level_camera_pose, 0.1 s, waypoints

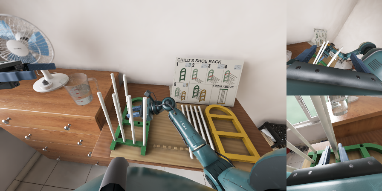R -69 470 382, -91 40 10, 11 0 99, 26. L -301 172 301, 97 7 24, 25 -29 -92, 110. Base. Camera 582, 0 67 74, 100 0 0
R483617346409540510511500599026 L425543325597507524525471408110 B500500500

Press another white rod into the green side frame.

R486617345411544508507496600026 B499500500
